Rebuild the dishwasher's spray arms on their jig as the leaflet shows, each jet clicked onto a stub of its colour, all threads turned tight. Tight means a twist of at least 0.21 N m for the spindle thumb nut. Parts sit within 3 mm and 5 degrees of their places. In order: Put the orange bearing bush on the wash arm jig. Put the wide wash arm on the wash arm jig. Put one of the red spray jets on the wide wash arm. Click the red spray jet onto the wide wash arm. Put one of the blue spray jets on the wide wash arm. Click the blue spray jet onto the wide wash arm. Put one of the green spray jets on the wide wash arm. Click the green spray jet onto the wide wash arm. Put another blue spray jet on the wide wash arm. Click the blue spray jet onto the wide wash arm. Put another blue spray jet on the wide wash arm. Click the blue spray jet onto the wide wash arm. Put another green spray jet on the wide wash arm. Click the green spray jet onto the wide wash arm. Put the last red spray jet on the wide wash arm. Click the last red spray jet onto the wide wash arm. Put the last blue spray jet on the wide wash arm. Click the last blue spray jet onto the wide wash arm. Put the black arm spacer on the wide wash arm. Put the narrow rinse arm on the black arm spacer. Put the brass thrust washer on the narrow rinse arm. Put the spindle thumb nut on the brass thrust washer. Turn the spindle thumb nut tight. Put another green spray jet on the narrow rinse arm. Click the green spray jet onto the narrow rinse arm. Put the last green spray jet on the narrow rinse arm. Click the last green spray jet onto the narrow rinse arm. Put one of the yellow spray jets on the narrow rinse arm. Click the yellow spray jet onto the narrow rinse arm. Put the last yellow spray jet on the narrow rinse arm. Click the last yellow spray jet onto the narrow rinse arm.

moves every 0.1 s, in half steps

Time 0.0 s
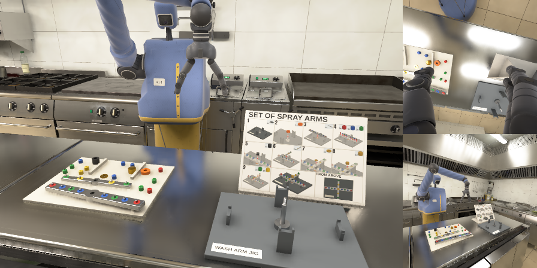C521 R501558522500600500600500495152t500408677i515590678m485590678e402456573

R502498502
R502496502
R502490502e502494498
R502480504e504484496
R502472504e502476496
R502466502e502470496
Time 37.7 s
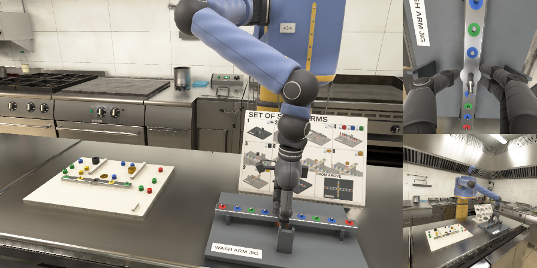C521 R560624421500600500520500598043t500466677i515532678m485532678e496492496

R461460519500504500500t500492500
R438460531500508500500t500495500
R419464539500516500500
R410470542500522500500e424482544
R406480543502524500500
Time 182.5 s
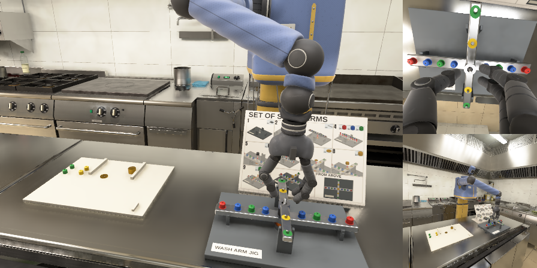C521 R561608421500600500598500482038t500469676i515529678m485529678e493480497

hold
hold
hold
Rt500497501i500503501m500503501
Rt500482505i500518505m500518504
Rt500465506i500536505m500533504
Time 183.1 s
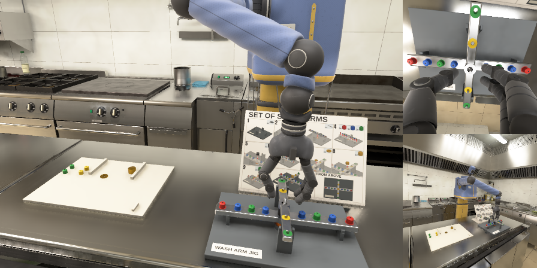C521 R561608421500600500598500482049t500464678i515535680m485535680e494480497

Rt500451501i500551500m500549500
Rt500460496m500544496
Rt500476495i500526495
Rt500487496
hold
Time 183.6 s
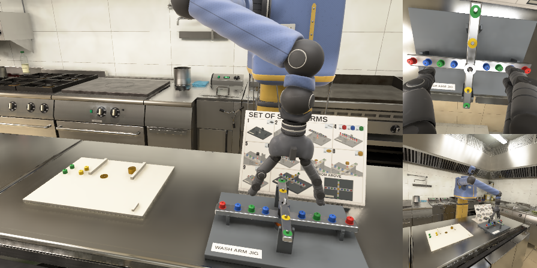C521 R561608421500600500598500482152t500409677i515589679m485590678e494480497

hold
R489482504t500508500i500492500m500492500
R471468509t500513500i500489500m500488500
R444466516500494500500i500490499m500489499e459476523
R419476522500486500500t500508499i500491499m500490499e447474532
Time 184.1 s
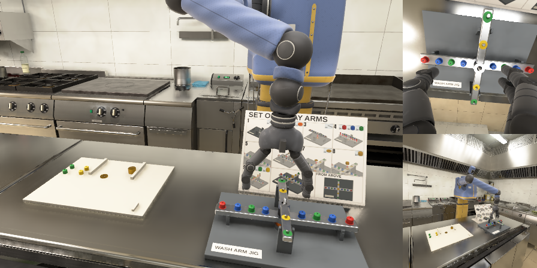C521 R551603423500600500599500486135t500420677i515578678m485577678e488476500

R401484524500478500500t500507499i500490499m500489499
R395490525500472500500t500507500i500489500m500488500
R394498531500468502500t500507500i500488500m500487500
R394498533500468502500t500507500i500488500m500487500e437488548
R397502538502468500500t500508500i500488500m500487500e440488549
